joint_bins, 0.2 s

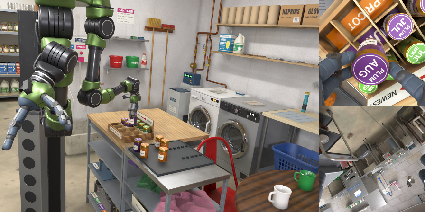R joints 59 12 135 -36 -111 -66, 287 -676 1304, 43 -70 -57, 88 19 43, 126, tips 0 -75 146, 12 74 147, -12 74 147. L joints 63 -14 118 -14 -68 -157, 214 540 1005, 0 -2 -100, 8 100 -2, 41, tips 0 29 145, 12 -29 146, -12 -29 146. Torso joints 814. Base. Camera 651 -1230 1549, -14 96 -25, 98 17 8

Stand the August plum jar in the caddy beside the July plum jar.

128 128 128 128 128 128 255 128 128 128 128 128 128 128 128 128 128 127 111 125 147 134 53 128 128 128 128 128 128 128 128 128 128 128 128 128
